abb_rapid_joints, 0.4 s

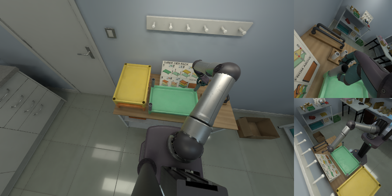R joints 26 70 23 61 -67 67 122, 635 -255 210, 1 1 -100, -19 -98 -1, 25, tips 15 24 124, 24 65 125, 7 64 125, -10 43 57, -21 40 53. Torso joints 871. Base. Camera 9 162 959, 48 7 -88, 14 -99 0
MoveAbsJ [25.5,69.9,23.3,61.4,-67.0,67.1,121.5], vmax, fine, tool0;
g_MoveTo 25.3;
Set_thumb [15.3,24.5,124.2];
Set_index [24.5,65.2,125.1];
Set_middle [6.5,64.4,124.9];
Set_ring [-10.5,43.0,56.6];
Set_little [-21.1,39.7,52.8];
Set_torso [870.9];
Set_base [0.0,0.0,0.0];

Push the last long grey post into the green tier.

MoveAbsJ [25.3,72.5,22.9,60.2,-67.9,66.0,122.6], vmax, fine, tool0;
g_MoveTo 10.5;
Set_thumb [17.0,41.9,119.6];
Set_index [22.9,55.3,122.4];
Set_middle [6.1,56.4,121.9];
Set_ring [-10.7,43.3,56.1];
Set_little [-20.5,39.9,52.9];
